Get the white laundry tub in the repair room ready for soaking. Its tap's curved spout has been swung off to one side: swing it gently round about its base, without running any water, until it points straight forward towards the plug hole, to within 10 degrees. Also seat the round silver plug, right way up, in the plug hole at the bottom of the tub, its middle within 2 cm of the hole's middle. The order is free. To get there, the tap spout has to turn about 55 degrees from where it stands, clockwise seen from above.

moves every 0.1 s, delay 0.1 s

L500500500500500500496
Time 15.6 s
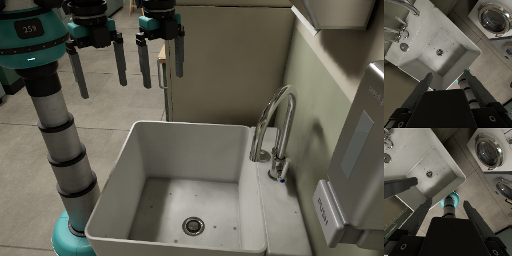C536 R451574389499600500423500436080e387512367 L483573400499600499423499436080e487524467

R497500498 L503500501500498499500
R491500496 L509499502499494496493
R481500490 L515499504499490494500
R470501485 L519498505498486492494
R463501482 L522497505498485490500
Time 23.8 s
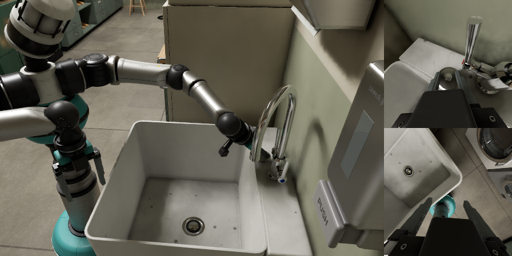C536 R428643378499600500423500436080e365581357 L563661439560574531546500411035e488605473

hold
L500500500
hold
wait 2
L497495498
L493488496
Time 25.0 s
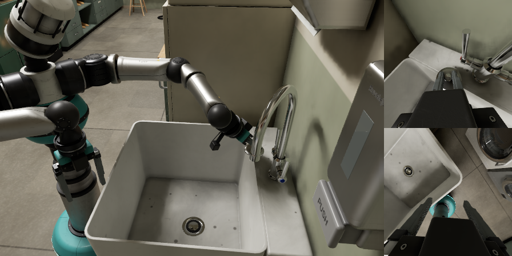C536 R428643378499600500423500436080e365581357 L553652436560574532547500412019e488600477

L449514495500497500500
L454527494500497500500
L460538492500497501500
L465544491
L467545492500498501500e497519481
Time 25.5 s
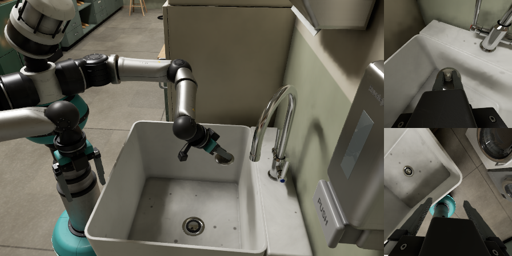C536 R428643378499600500423500436080e365581357 L528661432559573534551499414019e488604478

L468545492500498500500e496519481
L468545491e494523480
L469545492500499500500e493524481
R500500500 L469544492
L471547492500498501500
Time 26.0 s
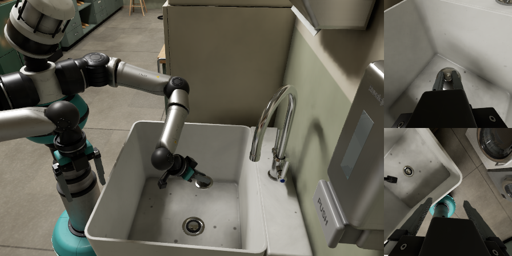C536 R428643378499600500423500436080e365581357 L511686428558573536554500416019e486615467

L476548491
L485550492499499500500
L494552493499499500500e481527480
L501550494
L505544494
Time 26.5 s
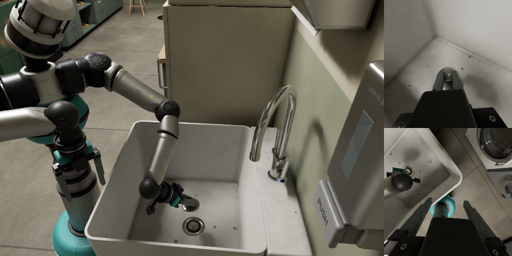C536 R428644378499600500423500436080e365581357 L501713424556573539556500417019e477631456

L505531496500500500500
L504518497
L502509498
L501503500499500500500
hold
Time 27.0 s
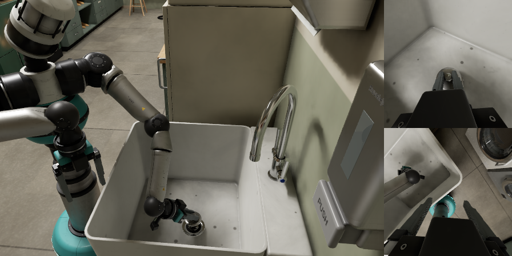C536 R428644378499600500423500436080e365581357 L503728422556573539557500418019e469640450

L500499500
hold
hold
L500504500
L500509500
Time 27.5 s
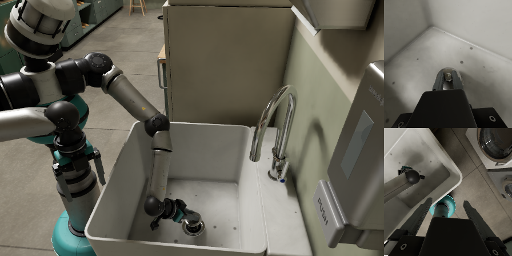C536 R428644378499600500423500436080e365581357 L503728422556573538557500418019e469640450

L500515500
L501519500
L501518500
L501513500
L500509500
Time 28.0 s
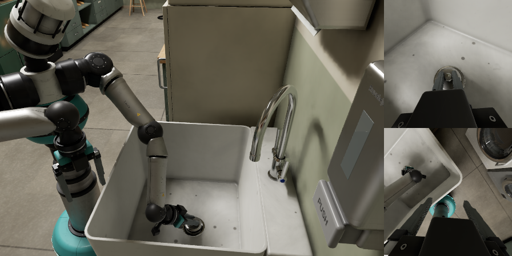C536 R428644378499600500423500436080e365581357 L503736422556573539557500418019e463645447

L500507499
L500504500
hold
hold
L500500500
L500500500500500500511
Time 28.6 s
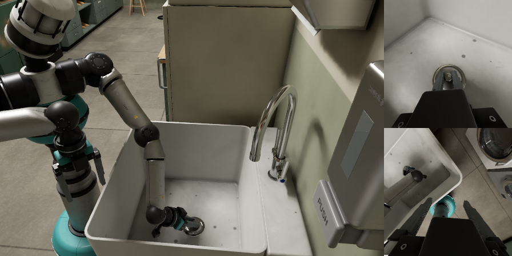C536 R428644378499600500423500436080e365581357 L503739422556573538557500418019e460648446

hold
L500499500500500500516
hold
hold
hold
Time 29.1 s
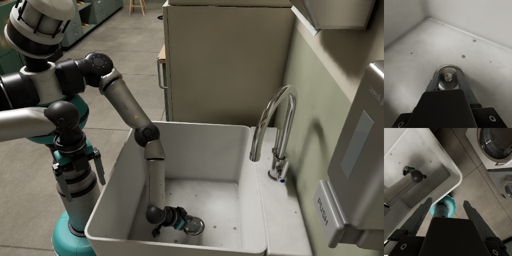C536 R428644378499600500423500436080e365581357 L503738422556573538557500418040e460647446

L500499499
L499493499
L498485498500500500504
L498473498e522480507
L497461497500500500504
L498451496501502499500
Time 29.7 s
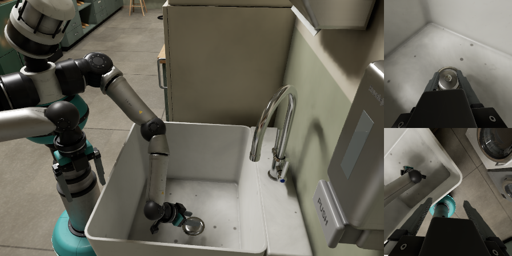C536 R428644378499600500423500436080e365581357 L502730421556573538557499418047e466643448

L500446496501503498505
L502444495501504497500e521469509
L503443495501505497504e518468507
L503444495502505497500e515469506
L504444496502504497504e512471506
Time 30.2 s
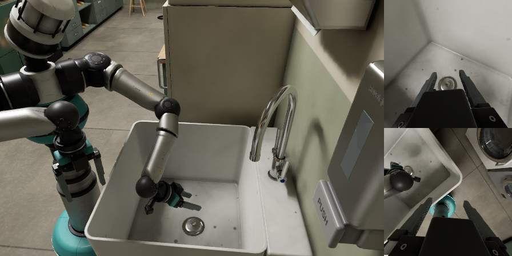C536 R428644378499600500423500436080e365581357 L502700418562571534550498413057e478626454

L503444495502504497500e510472506
L503443494501505496504e508473505
L504445492501505496500e506472503
L506445490502505496505e504462499
Re500500500 L508445488502507496500e500453494
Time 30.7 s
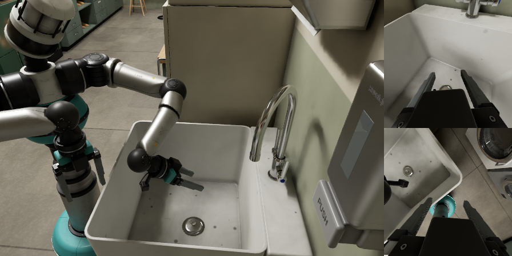C536 R428644378499600500423500436080e365581357 L504670415569566529541497409069e484611457

L509446485502508496500e497450495
L511446482502508495500e494457494
L512449479502508495500e492461496
L515450477501509494500e491466496
L516450474501510494500e492474498
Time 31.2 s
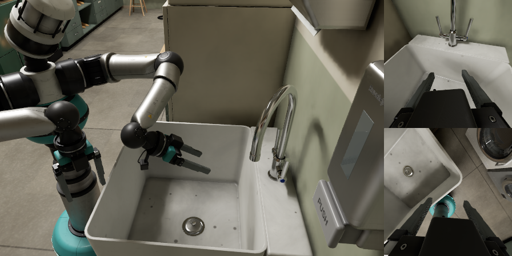C536 R428644378499600500423500436080e365581357 L510641405579559519526497404070e482587455

L517452472502510494500e492480496
L519454470502511493500e491482495
L519455469502512493500e491483495
L518456469502511493500
L517457470501511493500
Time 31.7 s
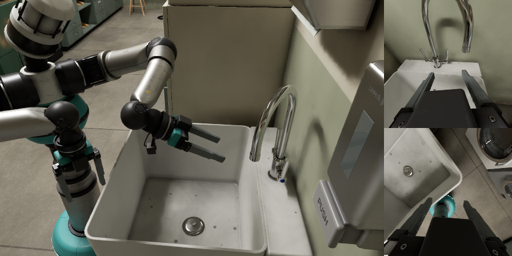C536 R428644378499600500423500436080e365581357 L520615390587548504506498400070e477575453

L516462474501510494500
L512472481501507496500
L507483488501504497500
L502493494
L501498499
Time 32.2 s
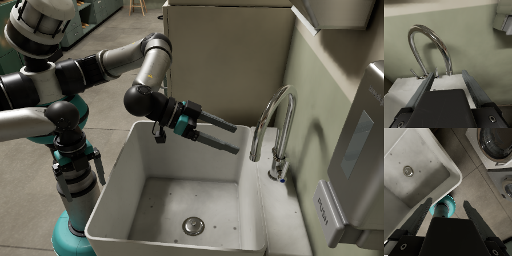C536 R428644378499600500423500436080e365581357 L526600379591541494493501400070e474571450

L500500500499501500500
hold
L500500500500500500500
hold
hold
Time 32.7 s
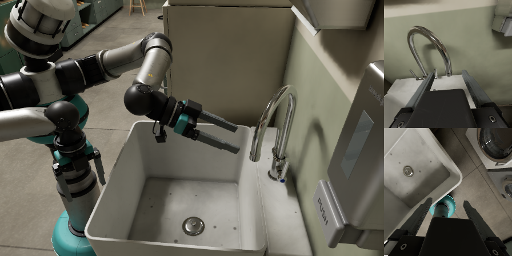C536 R428644378499600500423500436080e365581357 L526600379591541493492500400070e474571450

L505503500500500500497
L511506499500500500487
L522511498
L529514498500500500488
L532516498
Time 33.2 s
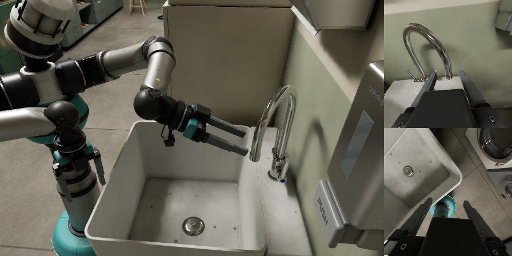C536 R428644378499600500423500436080e365581357 L533603378591541493493500400052e475573449

L531515497500501500494
L524511498
L515507499
L507502499
L502500499
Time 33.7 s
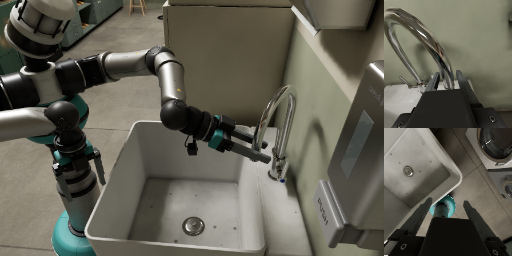C536 R428644378499600500423500436080e365581357 L545609377591541493492500400042e476580447

hold
L499500501500500500477
hold
L500500500
hold
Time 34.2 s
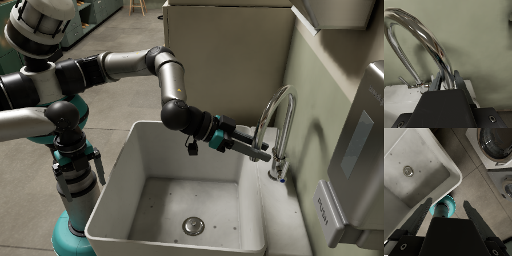C536 R428644378499600500423500436080e365581357 L545609377591541493492500400025e476580447

hold
hold
L501500500500499500494
hold
L500500501
L500500501
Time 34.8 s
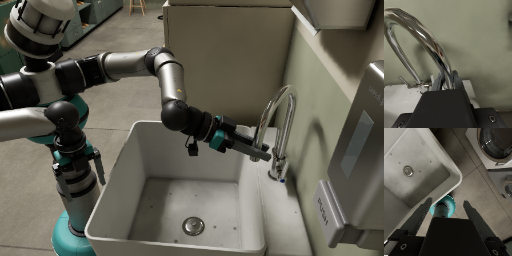C536 R428644378499600500423500436080e365581357 L545609377591541493492500400023e476580447

hold
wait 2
L498500503
L495500506
L490500511500498500500
L486500517500497500500
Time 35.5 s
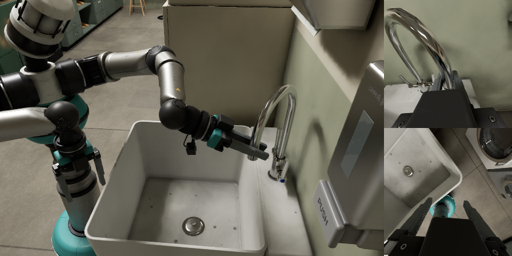C536 R428644378499600500423500436080e365581357 L544609379591541493492500400023e477580448

L484500522500496500500e504491515
L484500525500495500500e503490516
L486500527500495500500
L487500529500495500500
L488500530500495500500
